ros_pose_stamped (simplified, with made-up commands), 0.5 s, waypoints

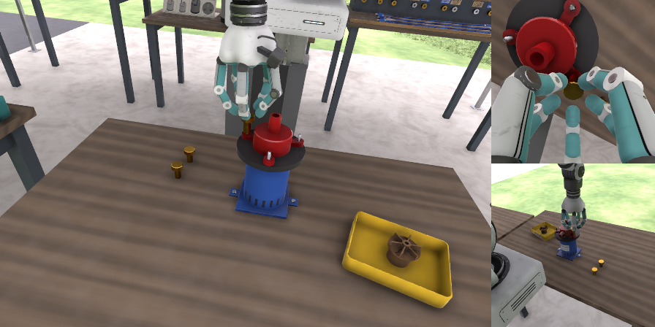R 525 30 209, 3 8 -100, -33 -94 -8, 31, tips 0 -24 147, 22 -8 146, 14 19 146, -14 19 146, -22 -8 146. Base. Camera 1047 107 475, -79 -11 -60, -19 98 7
pose: {position: {x: 0.5250, y: 0.0304, z: 0.2089}, orientation: {x: -0.985, y: 0.166, z: -0.006, w: 0.040}}
gripper: {position: 0.0313}
thumb: {thumb_x: 0.0000, thumb_y: -0.0242, thumb_z: 0.1469}
index: {index_x: 0.0223, index_y: -0.0077, index_z: 0.1462}
middle: {middle_x: 0.0137, middle_y: 0.0189, middle_z: 0.1464}
ring: {ring_x: -0.0142, ring_y: 0.0187, ring_z: 0.1464}
little: {little_x: -0.0223, little_y: -0.0079, little_z: 0.1463}
base: {forward: 0.0000, left: 0.0000, turn_left: 0.000}

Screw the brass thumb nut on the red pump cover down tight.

pose: {position: {x: 0.5246, y: 0.0311, z: 0.2094}, orientation: {x: -0.934, y: -0.355, z: -0.026, w: 0.035}}
gripper: {position: 0.0322}
thumb: {thumb_x: 0.0000, thumb_y: -0.0247, thumb_z: 0.1470}
index: {index_x: 0.0228, index_y: -0.0080, index_z: 0.1462}
middle: {middle_x: 0.0140, middle_y: 0.0197, middle_z: 0.1459}
ring: {ring_x: -0.0144, ring_y: 0.0192, ring_z: 0.1464}
little: {little_x: -0.0230, little_y: -0.0080, little_z: 0.1463}
base: {forward: 0.0000, left: -0.0001, turn_left: 0.000}
